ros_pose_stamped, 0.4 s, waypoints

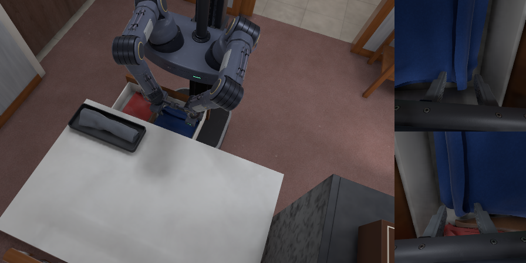R 258 -87 698, -24 5 -97, 97 -1 -24, 46. L 260 86 699, -25 -5 -97, -97 1 25, 46. Base. Camera 956 310 1940, -45 -13 -88, -36 93 5
right_pose: {position: {x: 0.2584, y: -0.0874, z: 0.6979}, orientation: {x: -0.707, y: -0.696, z: 0.068, w: 0.106}}
right_gripper: {position: 0.0460}
left_pose: {position: {x: 0.2596, y: 0.0860, z: 0.6987}, orientation: {x: 0.699, y: -0.704, z: -0.071, w: 0.105}}
left_gripper: {position: 0.0462}
base: {forward: 0.0000, left: 0.0000, turn_left: 0.000}

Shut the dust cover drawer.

right_pose: {position: {x: 0.2657, y: -0.0815, z: 0.6985}, orientation: {x: -0.707, y: -0.696, z: 0.066, w: 0.104}}
right_gripper: {position: 0.0430}
left_pose: {position: {x: 0.2667, y: 0.0801, z: 0.6993}, orientation: {x: 0.699, y: -0.704, z: -0.070, w: 0.103}}
left_gripper: {position: 0.0432}
base: {forward: -0.0004, left: -0.0005, turn_left: 0.000}
